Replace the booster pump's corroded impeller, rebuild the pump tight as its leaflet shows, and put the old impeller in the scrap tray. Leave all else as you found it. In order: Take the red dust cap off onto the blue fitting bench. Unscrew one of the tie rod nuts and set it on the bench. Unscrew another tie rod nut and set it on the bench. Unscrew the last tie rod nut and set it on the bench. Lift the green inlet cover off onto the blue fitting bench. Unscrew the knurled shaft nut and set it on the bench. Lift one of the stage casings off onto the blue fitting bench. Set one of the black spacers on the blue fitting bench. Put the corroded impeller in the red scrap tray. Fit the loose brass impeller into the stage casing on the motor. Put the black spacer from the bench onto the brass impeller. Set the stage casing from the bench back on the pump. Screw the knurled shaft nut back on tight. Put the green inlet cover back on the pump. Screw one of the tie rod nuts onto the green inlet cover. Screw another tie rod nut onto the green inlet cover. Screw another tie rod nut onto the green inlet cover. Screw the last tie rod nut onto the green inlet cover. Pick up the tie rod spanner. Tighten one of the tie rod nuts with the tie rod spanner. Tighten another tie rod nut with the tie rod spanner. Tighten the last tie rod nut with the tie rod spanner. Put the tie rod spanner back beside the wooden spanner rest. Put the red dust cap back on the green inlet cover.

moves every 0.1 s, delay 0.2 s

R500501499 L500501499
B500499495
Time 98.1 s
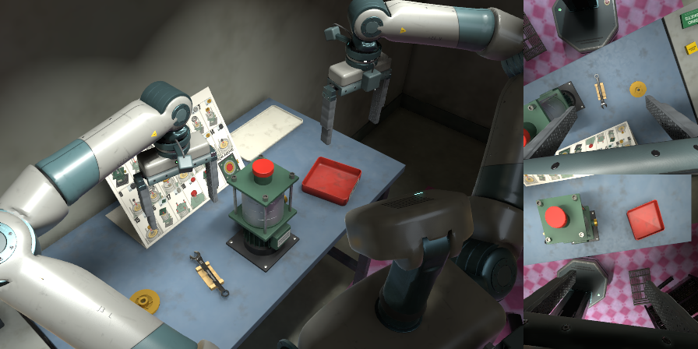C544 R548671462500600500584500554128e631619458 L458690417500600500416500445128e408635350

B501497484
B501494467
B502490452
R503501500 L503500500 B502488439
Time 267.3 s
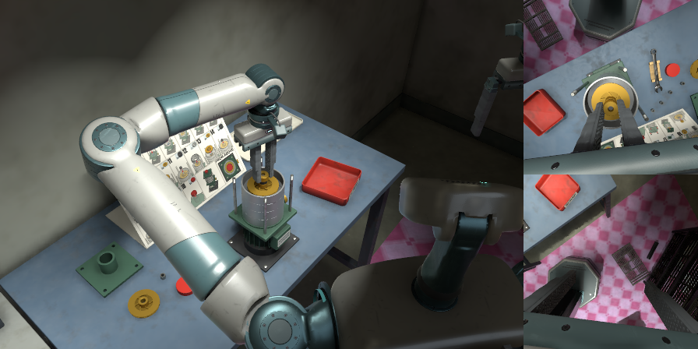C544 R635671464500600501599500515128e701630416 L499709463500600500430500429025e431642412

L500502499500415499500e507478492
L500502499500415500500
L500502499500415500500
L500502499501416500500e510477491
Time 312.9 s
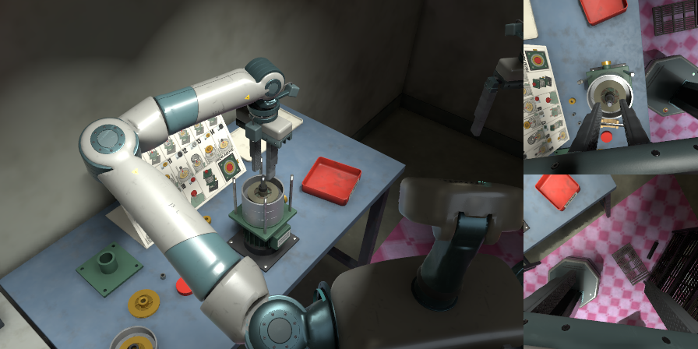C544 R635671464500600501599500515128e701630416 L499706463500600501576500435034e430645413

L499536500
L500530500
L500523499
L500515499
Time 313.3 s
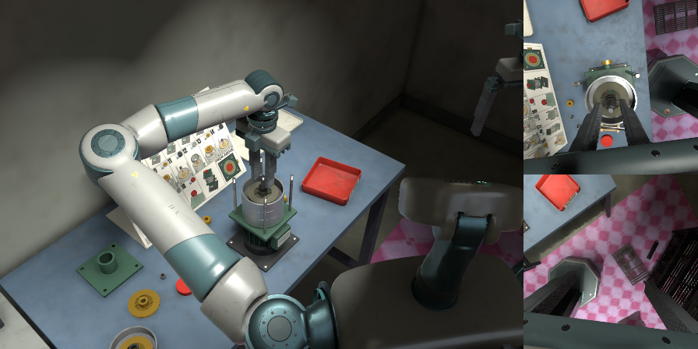C544 R635671464500600501599500515128e701630416 L499716463500600500576500435034e429651415

L500510499
hold
hold
hold
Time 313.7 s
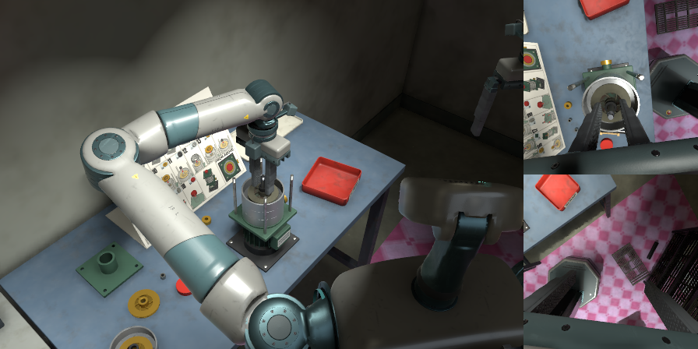C544 R635671464500600501599500515128e701630416 L499718463500600501576500435034e429653415

L500501499500500500466
hold
hold
hold
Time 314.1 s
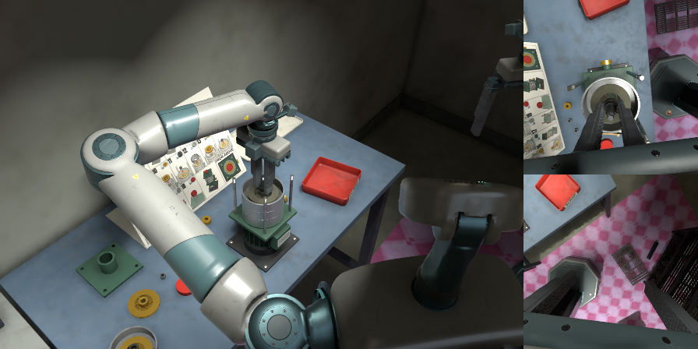C544 R635671464500600501599500515128e701630416 L499719463500600500576500435021e429653415

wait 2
L500489499
L500478499e503487497
L500468499e504481495
L499463499
L496460502500495501500
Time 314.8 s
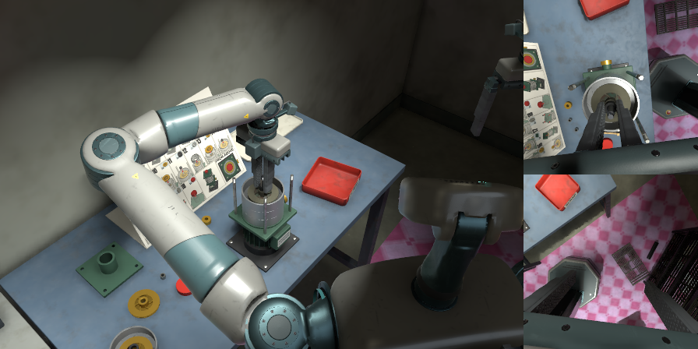C544 R635671464500600501599500515128e701630416 L499714463500600501576500435021e429650414

L490459508500490500500
L475466523500484500500
L460479538500480500500
L448497550500477500500
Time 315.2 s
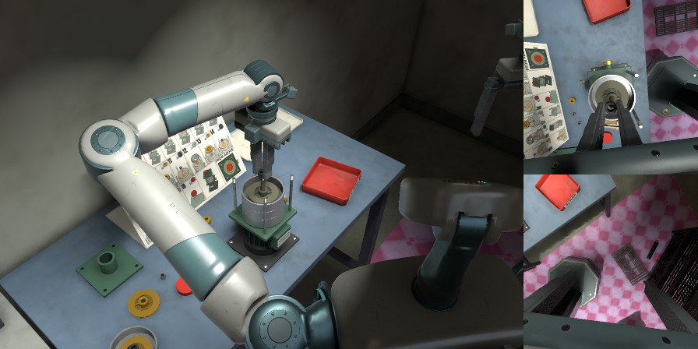C544 R635671464500600501599500515128e701630416 L497702465500600501581500441021e430644413

L444515554500475500500e499511505
L448536550501475501500
L456554542501475501500
L466569532501475501500
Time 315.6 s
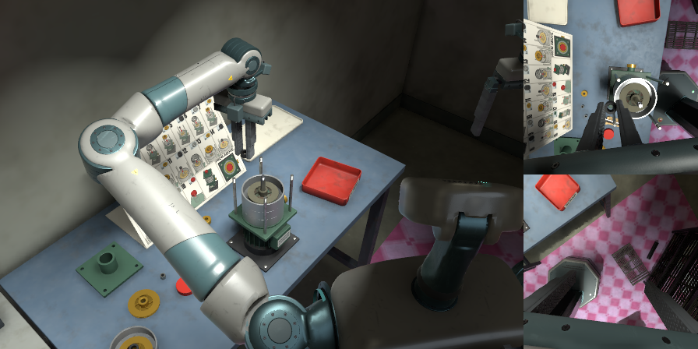C544 R635671464500600501599500515128e701630416 L481703480501600499593499463021e430647414

L474579524501475501500
L480585518501475501500
L484587515501475501500e496538509
L486588514501475500500e498539510
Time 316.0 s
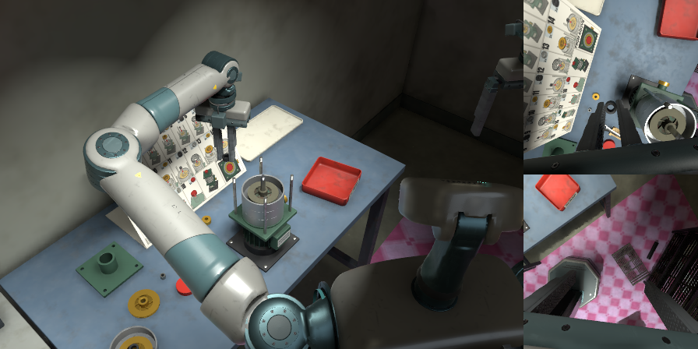C544 R635671464500600501599500515128e701630416 L473721489500600499599500485021e428657417

L487588513501475500500e500539510
L488587511501475500500e502539511
L489584509501476500500
L493574506501480500500
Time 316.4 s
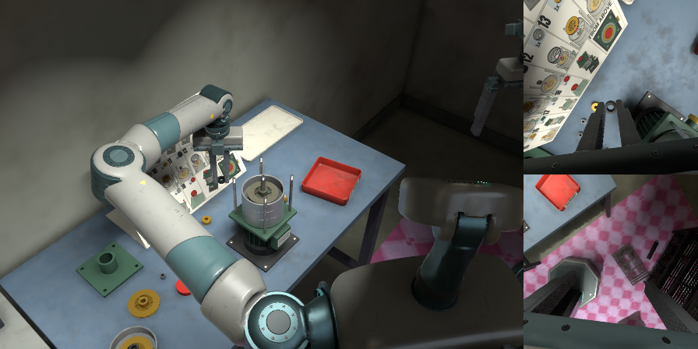C544 R635671464500600501599500515128e701630416 L468750494500600499599500514021e428669420

L496561503501484500500
L498540501501490500500
hold
hold
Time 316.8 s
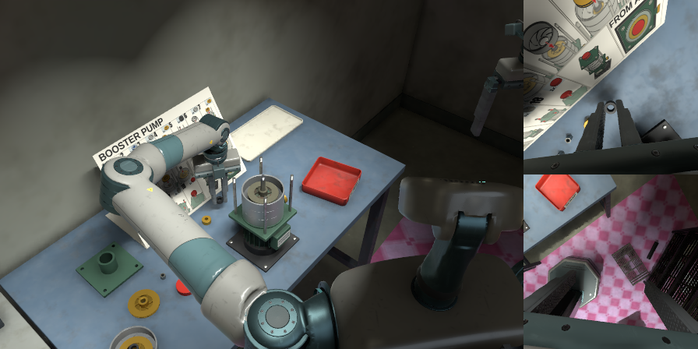C544 R635671464500600501599500515128e701630416 L466770496500600500595500533021e429679423

L500503499
hold
hold
L500501499500500500513
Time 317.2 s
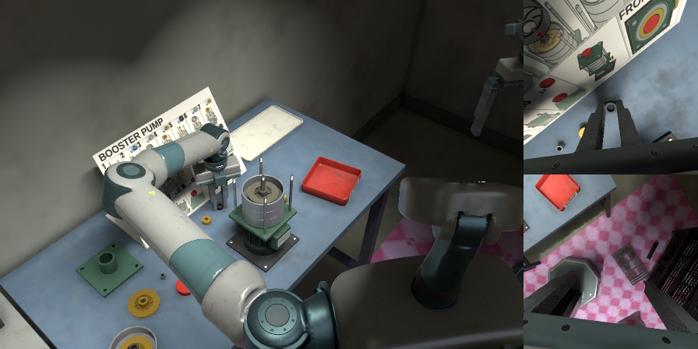C544 R635671464500600501599500515128e701630416 L466772496500600500594500534021e429680423

hold
hold
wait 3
L500488499500503500500
L501474499500506500500
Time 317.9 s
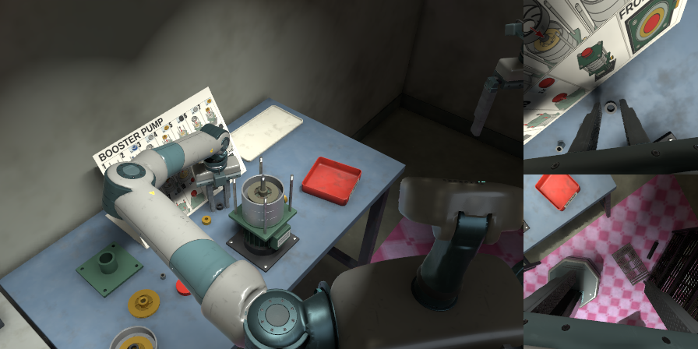C544 R635671464500600501599500515128e701630416 L466773496500600500594500534034e429680423

L503454497500511500500
L505440494500516500500
L507429491500519500500
L510424488500521500500e498462491
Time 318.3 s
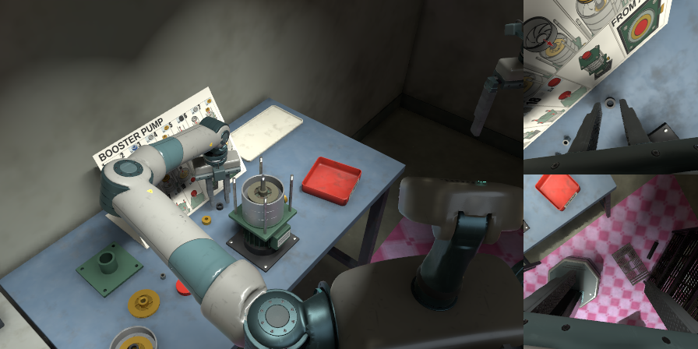C544 R635671464500600501599500515128e701630416 L467762495500600501597500526034e428675421

L511421487500522500500e500460491
L512420486500522500503e502461492
L511420486499522500500e504461492
L512420486499522500500
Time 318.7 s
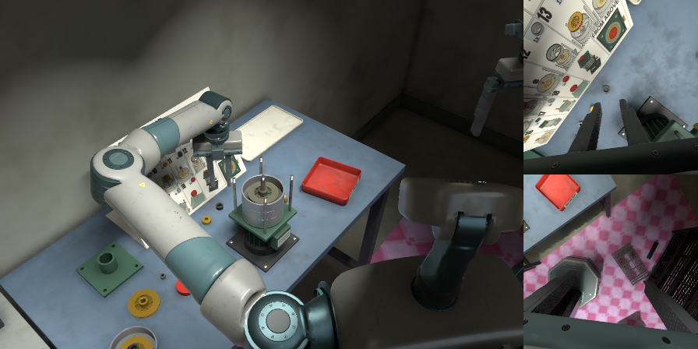C544 R635671464500600501599500515128e701630416 L470736492500600501600500501037e427664418

L514421484499522500500
L518423481500522501500
L525429474500522501500
L533438466500522500500
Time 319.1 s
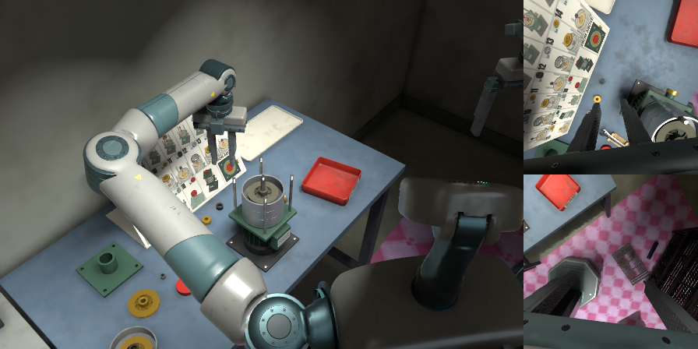C544 R635671464500600501599500515128e701630416 L475712487500600501598500478037e429653415

L541454457499522500500
L548471450499522500500e505478493
L552489447499522500500
L550505448499522500500
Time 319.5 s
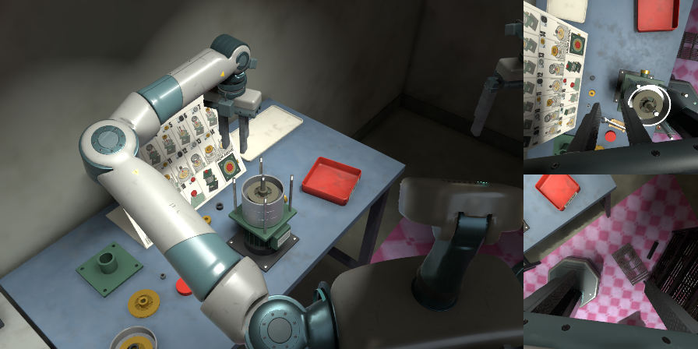C544 R635671464500600501599500515128e701630416 L487698475500600501590501456037e430645413

L538519460499521500500
L525528473499518500500
L512525486499513499500
L506517493
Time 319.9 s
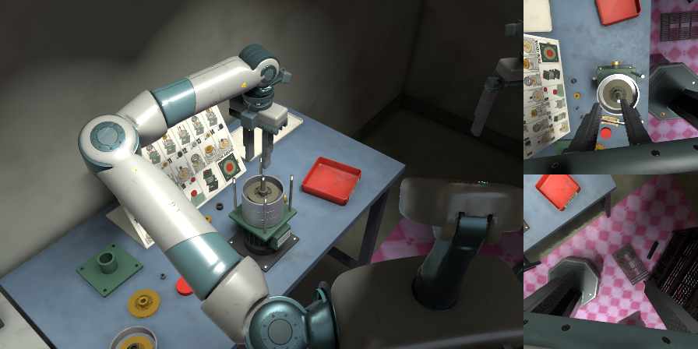C544 R635671464500600501599500515128e701630416 L498702464499600501579501438037e431644413

L502508497500503499500
hold
hold
hold
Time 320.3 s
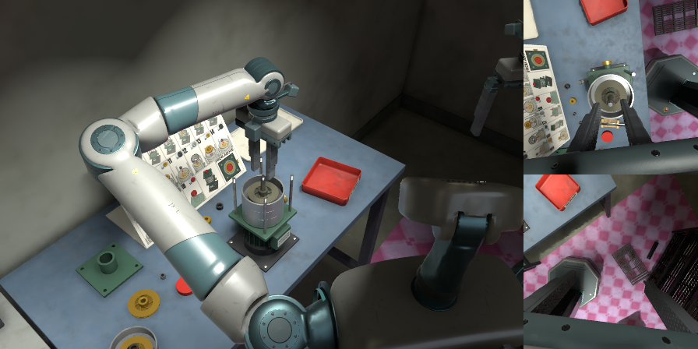C544 R635671464500600501599500515128e701630416 L499705463500600501576500435037e430646413

L500514500
L500526500
L500538500e497516505
L500541500e496517504
L499536499
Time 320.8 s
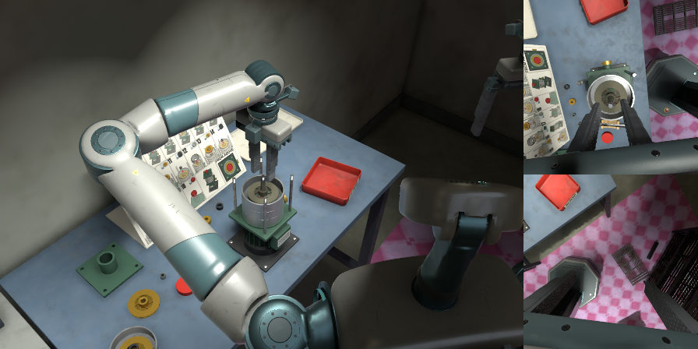C544 R635671464500600501599500515128e701630416 L499711463500600500576500435037e430649414

L500527499
L500517499
L500511499
hold
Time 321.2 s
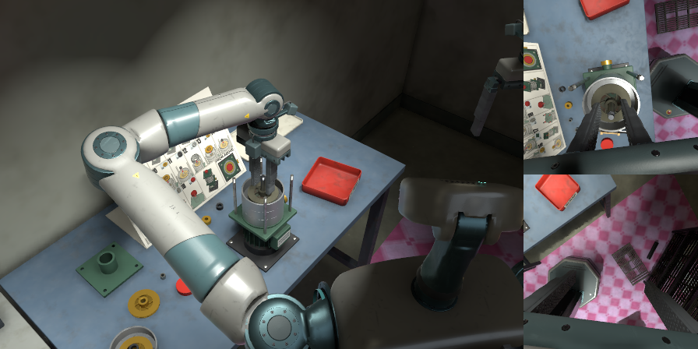C544 R635671464500600501599500515128e701630416 L499720463500600500576500435037e429653415

hold
hold
L500501499500500500463
hold
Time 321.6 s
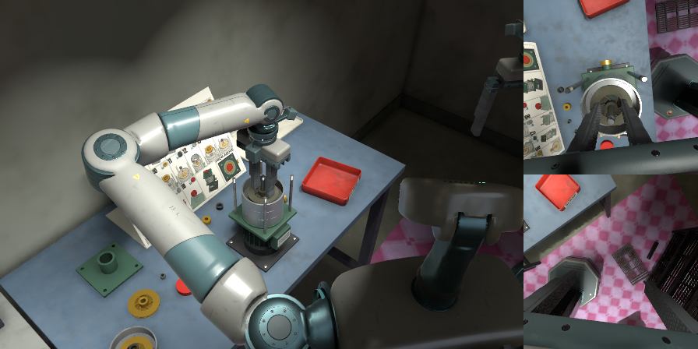C544 R635671464500600501599500515128e701630416 L499721463500600501576500435037e429653415

hold
hold
hold
hold
Le502492499
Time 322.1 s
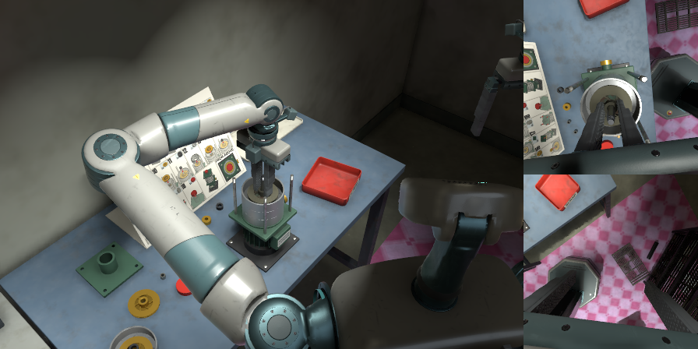C544 R635671464500600501599500515128e701630416 L499721463500600500576500435023e429653415

Le505480496
Le508469493
Le512461491
Le514458490
L500501499e516457489
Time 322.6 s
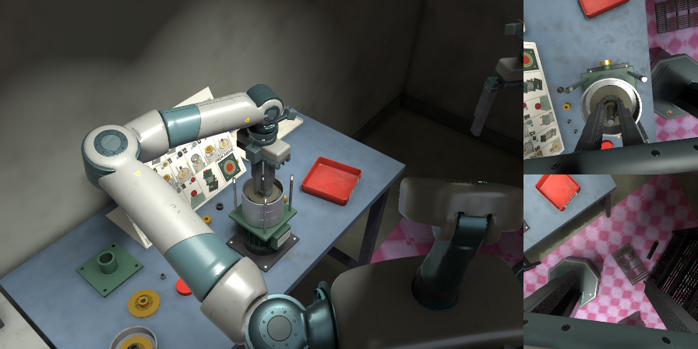C544 R635671464500600501599500515128e701630416 L499721463500600500576500435023e430646414

Le519457489
Le521458490
Le523458490
Le526459491
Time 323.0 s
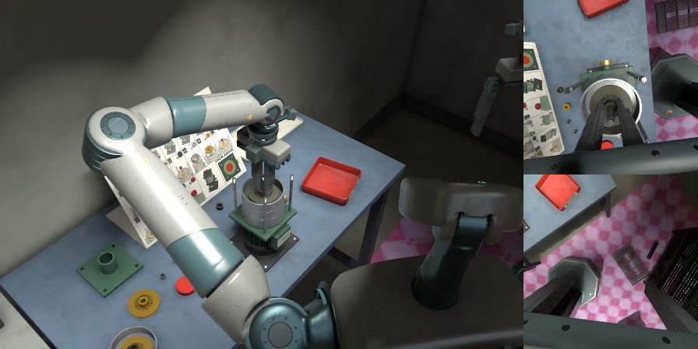C544 R635671464500600501599500515128e701630416 L499721463500600500576500435023e436633411

Le524465492
hold
hold
hold
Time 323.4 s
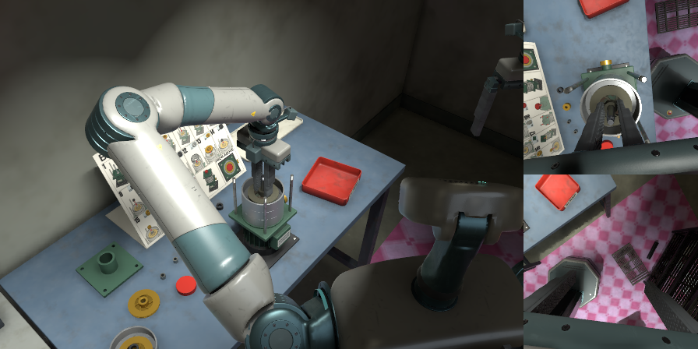C544 R635671464500600501599500515128e701630416 L499721463500600500576500435023e442622408

hold
hold
L500489499e496501497
L500478499e491504495
